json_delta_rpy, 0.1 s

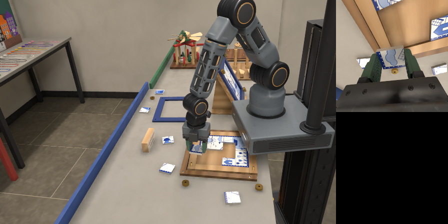R 371 147 85, 0 0 -100, -93 38 -1, 49. Base. Camera 459 1056 775, 1 -87 -50, -100 4 -9

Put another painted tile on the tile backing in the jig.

{"arm": {"position": {"x": -4.0, "y": 1.9, "z": -3.4}, "rotation": {"roll": -0.1, "pitch": -0.2, "yaw": 2.1}, "grip": 0.46}}
